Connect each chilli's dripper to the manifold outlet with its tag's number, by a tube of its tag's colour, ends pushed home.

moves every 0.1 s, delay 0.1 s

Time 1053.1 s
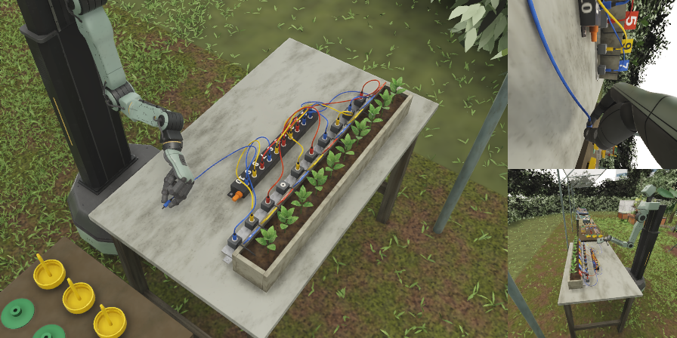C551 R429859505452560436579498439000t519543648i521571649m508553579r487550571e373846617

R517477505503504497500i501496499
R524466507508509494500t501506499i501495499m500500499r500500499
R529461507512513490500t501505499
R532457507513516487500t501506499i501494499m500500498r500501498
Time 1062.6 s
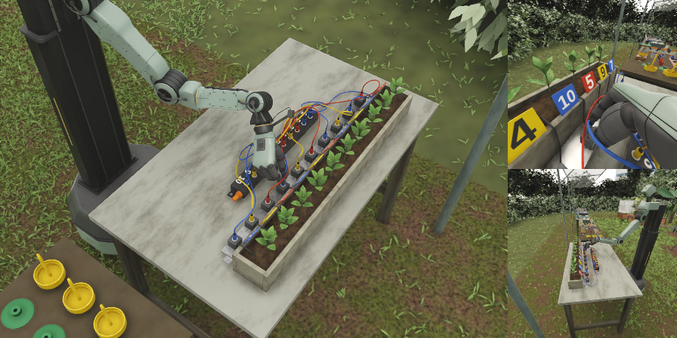C551 R523852524547586482464500407000t520542648i522570650m508553583r487550575e427819599

Rt500493501i499507501m500500503r500499506
Ri499502500m499500503
Rt499497500
R499499502m500500503
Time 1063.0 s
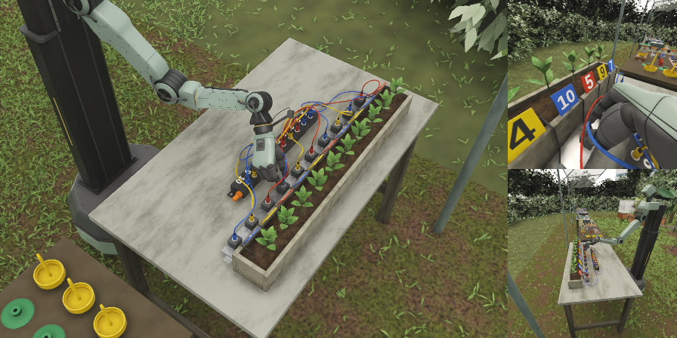C551 R523852524547586482464500407007t520537649i521574650m508553586r487548580e427819599

R492493506
R484486511m500500502
R480479519t500501500m500500502
R479474526t501499500i500502500
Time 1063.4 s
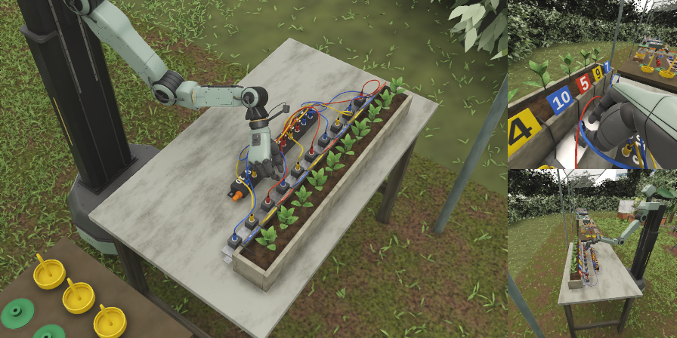C551 R517846529547586482464500407008t519537649i521574650m508553589r487549580e422824602

R481469528t500496500i499505500
R484465526t500493500i499509500
R489464518t500490500i499511500
R495464510t500489500i499511500
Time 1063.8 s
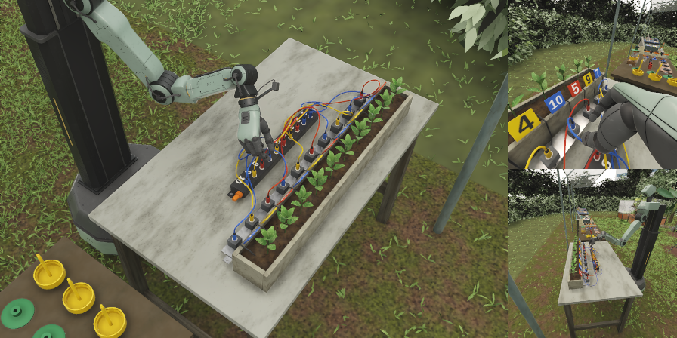C551 R510831539547586481464500407018t519531649i520582650m508553590r487549580e420826607

R498468504t500488500i499511500
R500475501t500489500i499511500
R501486500t501488500i500511500
Rt500490500i500510500
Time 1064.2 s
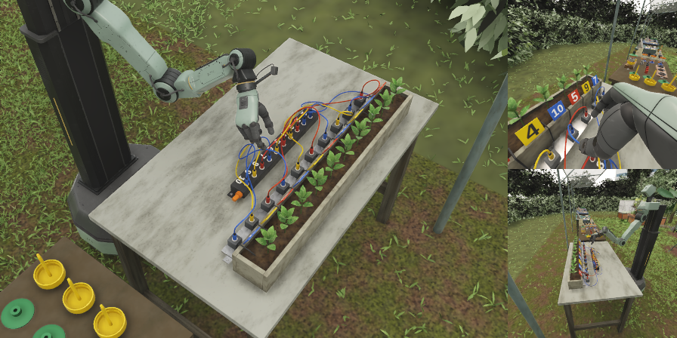C551 R510820541547586482464500407041t519515649i519598650m508553590r487549580e425823606

Rt500493500
hold
hold
hold
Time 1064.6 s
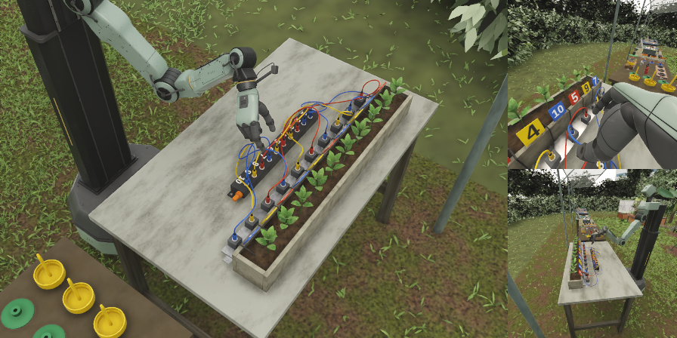C551 R510820541547586482464500407048t519510649i519602650m508553590r487549580e425823605

hold
hold
hold
hold
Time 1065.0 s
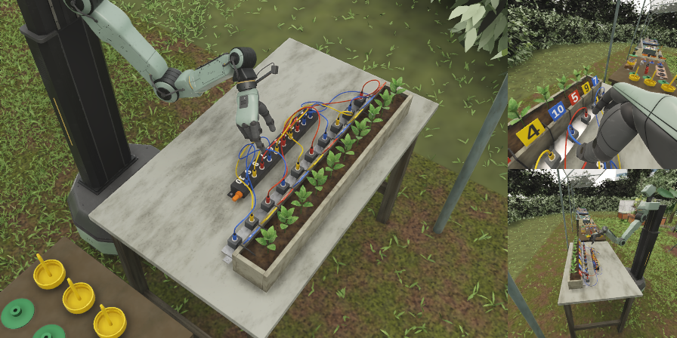C551 R510820541547586482464500407048t519510649i519602650m508553590r487549580e425823605

hold
hold
hold
hold
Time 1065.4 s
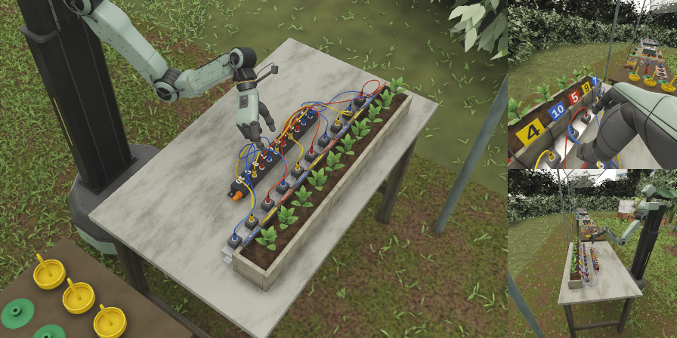C551 R510820541547586482464500407048t519510649i519602650m508553590r487549580e425823605

done
